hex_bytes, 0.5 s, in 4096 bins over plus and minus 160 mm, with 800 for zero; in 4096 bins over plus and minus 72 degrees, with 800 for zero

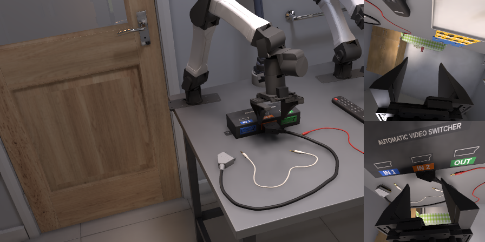R 209 640 1019, 3 96 -26, 96 5 28, 75. L 609 586 1105, 2 41 -91, 100 8 6, 75. Camera 707, -6 52 85, 99 11 0

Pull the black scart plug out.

81B8649927A67DD84B56A800800800800800800000
